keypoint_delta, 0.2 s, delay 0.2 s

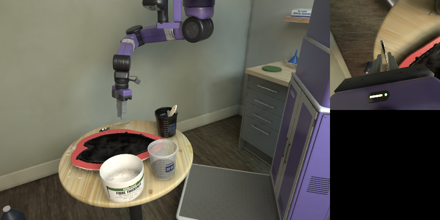R -233 521 1003, -11 99 -9, 65 0 -76, 22. Camera 577, -1 44 90, 100 3 0

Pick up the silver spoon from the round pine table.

R499509501500501500499501500
